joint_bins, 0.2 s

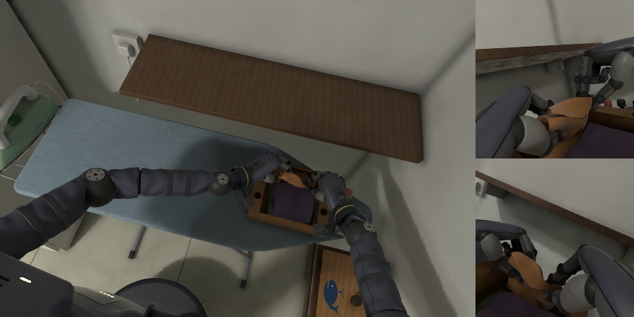R joints -51 96 23 92 17 24 81, 545 -431 985, 40 42 -82, 83 22 52, 0, tips 14 36 125, 23 49 125, 6 49 126, -10 43 56, -22 41 51. L joints 66 -19 -95 49 157 18 -57, 565 -366 959, 20 -71 -68, -71 37 -60, 0, tips 16 -39 123, 26 -54 126, 6 -52 124, -10 -43 56, -22 -42 51. Torso joints 722. Base. Camera 120 -253 1833, 47 5 -88, 22 -97 7

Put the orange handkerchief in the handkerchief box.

129 127 127 129 126 128 129 0 128 128 128 128 128 128 128 128 128 128 128 128 128 128 128 132 127 119 127 119 131 146 0 128 128 128 128 128 128 128 128 128 128 128 128 128 128 128 128 128 128 128
